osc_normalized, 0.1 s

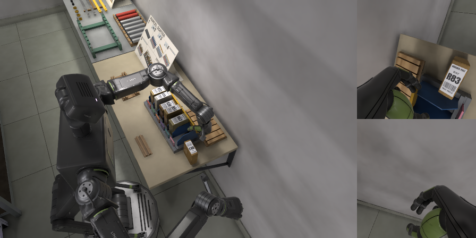R 521 -323 262, 2 1 -100, 100 1 2, 26, tips 15 26 125, 24 67 125, 6 67 125, -10 40 66, -22 39 59. L 507 131 160, -50 40 -77, -82 6 56, 48, tips 15 -10 124, 24 -72 126, 6 -74 126, -10 -40 66, -22 -39 60. Base. Camera 249 -611 1326, 13 58 -81, 98 -20 1

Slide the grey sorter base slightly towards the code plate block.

[0.000, 0.000, 0.000, 0.000, 0.000, 0.000, 0.46, 0.000, 0.000, 0.000, 0.000, 0.000, 0.000, 0.000, 0.000, 0.000, 0.000, 0.000, 0.000, 0.000, 0.000, 0.000, 0.008, -0.018, -0.043, 0.020, 0.021, -0.010, 0.42, 0.000, -0.023, 0.000, 0.000, 0.017, 0.001, 0.000, 0.030, 0.000, 0.000, 0.000, 0.000, 0.000, 0.000, 0.000, 0.000, 0.000, 0.000]
